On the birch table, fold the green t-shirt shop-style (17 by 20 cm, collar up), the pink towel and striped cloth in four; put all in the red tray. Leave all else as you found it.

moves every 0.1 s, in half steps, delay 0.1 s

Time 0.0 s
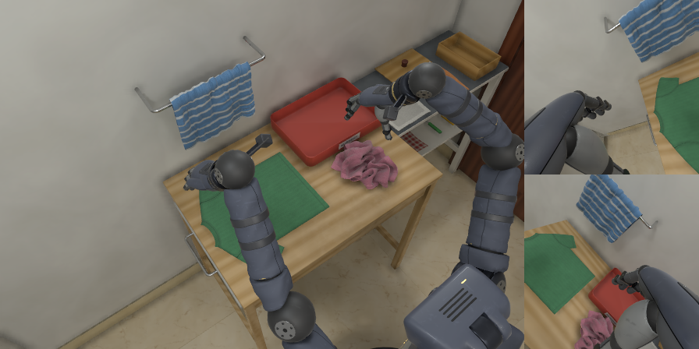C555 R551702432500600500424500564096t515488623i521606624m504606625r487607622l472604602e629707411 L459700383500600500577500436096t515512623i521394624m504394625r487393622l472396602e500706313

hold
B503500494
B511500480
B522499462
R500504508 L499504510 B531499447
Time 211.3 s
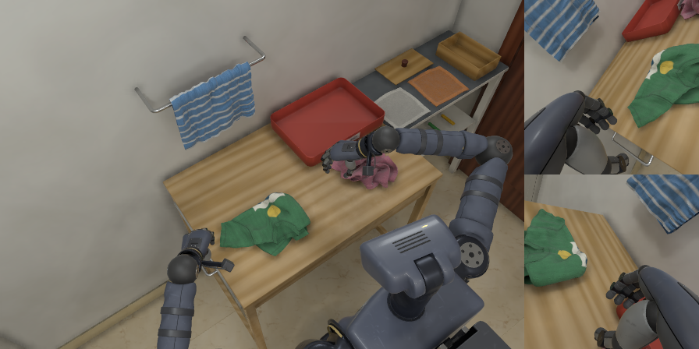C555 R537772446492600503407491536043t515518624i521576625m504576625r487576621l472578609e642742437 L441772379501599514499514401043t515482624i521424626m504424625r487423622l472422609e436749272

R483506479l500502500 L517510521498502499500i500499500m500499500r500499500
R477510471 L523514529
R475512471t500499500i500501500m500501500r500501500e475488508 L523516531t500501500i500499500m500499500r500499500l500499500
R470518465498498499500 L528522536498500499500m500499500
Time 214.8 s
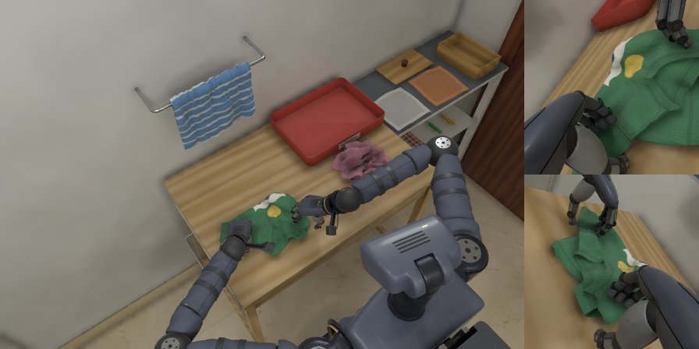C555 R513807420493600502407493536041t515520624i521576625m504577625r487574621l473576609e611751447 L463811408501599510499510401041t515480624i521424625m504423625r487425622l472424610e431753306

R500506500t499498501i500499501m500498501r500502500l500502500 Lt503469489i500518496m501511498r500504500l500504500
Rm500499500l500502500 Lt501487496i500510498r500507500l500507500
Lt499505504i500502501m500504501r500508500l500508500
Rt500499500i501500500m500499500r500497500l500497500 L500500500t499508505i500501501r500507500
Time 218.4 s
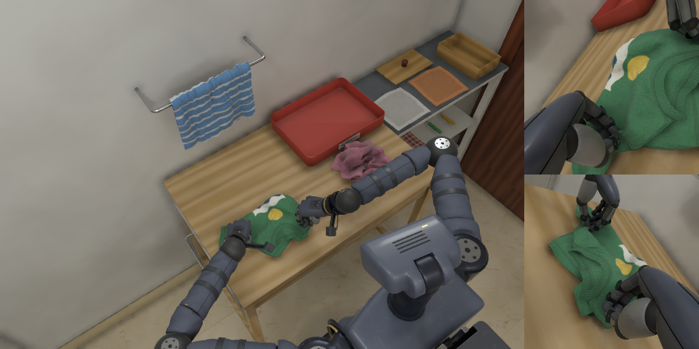C555 R513808420493600502407493536000t514551619i519556625m504554623r487553622l472556609e611752447 L463812408501599510498510401000t515456621i519442625m504445624r487447622l472446610e431753306

Lt506468480i502524489
Rt501490505i501499501m499501502r500497500l500496500 Ll500501500
Rt500492505i499498501m499499502r500495500l500495500 Lt505467480i500525489m501510496r500501500l500502500
Rt500494505i498496501r500495500l500495500
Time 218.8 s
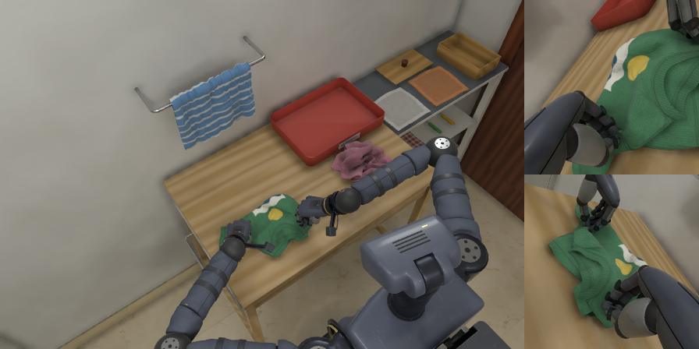C555 R513808420493600502407493536000t515546623i522556626m504554625r487550622l472552609e611752447 L463811408501599510499510401000t515455621i519442625m503446624r487449622l472447610e431753306

Rt500499502i499494500m500496501 Li500526488r500501500
Rt501503500i500492498m500495500 Lt505466479m502510495r500502500l501501499
Rm500495500 Li499527488
Rt502512496i499491497m500497498 Lt505466479l500501500
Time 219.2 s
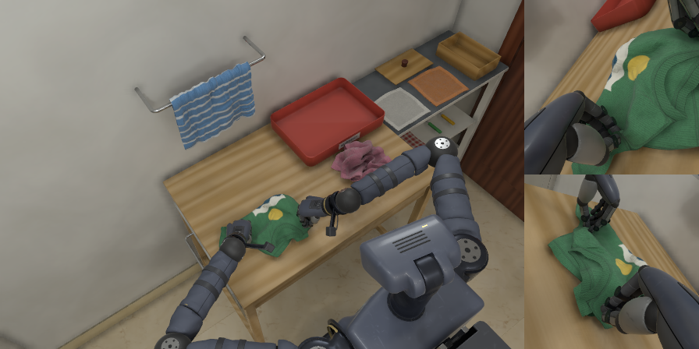C555 R513808420493600502407493536000t514542625i522550626m504550626r487547622l472549609e611752447 L463811408501599510499510401000t516455622i521442626m504447624r487451622l473449609e431753306

Rt504529487i498483493m501493496
Rt507543475i496476487m501489493 Lm501511494
Rt508544473i497474486
Rm501488493
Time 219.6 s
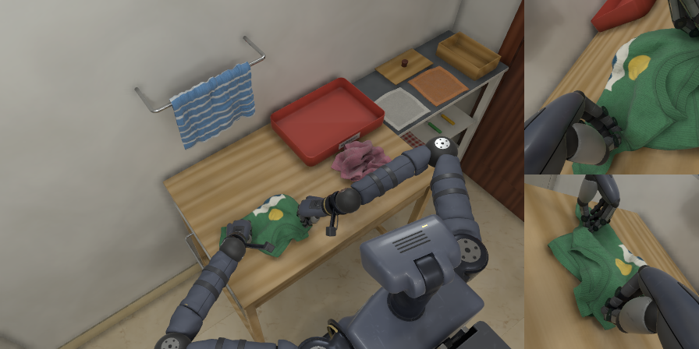C555 R513808420493600502407493536000t513548623i522549625m504551626r487547622l472549609e611752447 L463811408501599510499510401000t517455622i522443626m505447625r487451622l472449609e431753306

Rt508539475
R498502501
Ri496475487
hold
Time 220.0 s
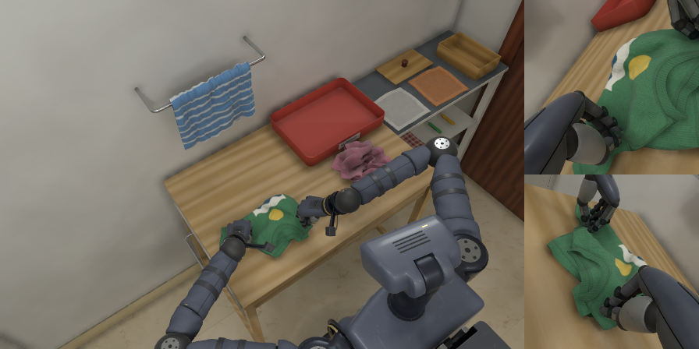C555 R512808420493600502407493536000t514550623i522549625m506552626r487547622l472549609e611752447 L463811408501599510499510401000t517455622i522443626m505447625r487451622l472449609e431753306

hold
L500500500
hold
R500496500 L500496500
R502488501 L501490498
R502478499 L503482497
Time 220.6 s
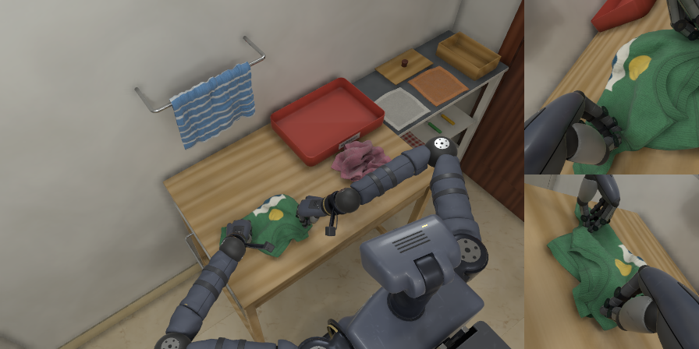C555 R513807420493600502407493536000t513550623i522548625m506553627r487547622l472549609e611752447 L463810408501599510499510401000t517455622i522443626m505447625r487451622l472449609e431752305

R502472499501500502500 L503474495502500501500
R504466499 L504468493
R504462499501500502500 L504464491
R504462499501500502500 L504466493
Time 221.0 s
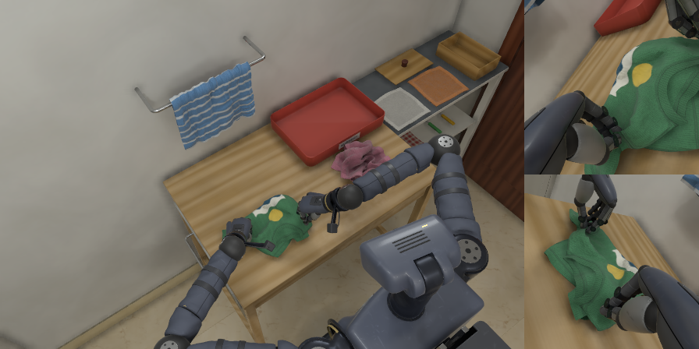C555 R513801420492600503407491536000t513550623i522548625m506553627r487547622l472549609e612748446 L464804406500599511498511401000t517455622i522443626m505447625r487451622l472449609e431750303

R504464499t501493501i500502501m497498499r500504500l500504500 L504468493502500499500
R504472499499500502500i500503501m497499500 L503474495
R502478501t500494501i501502501 L503480497
R502486501t501504498i500497499m500498499 L502488499
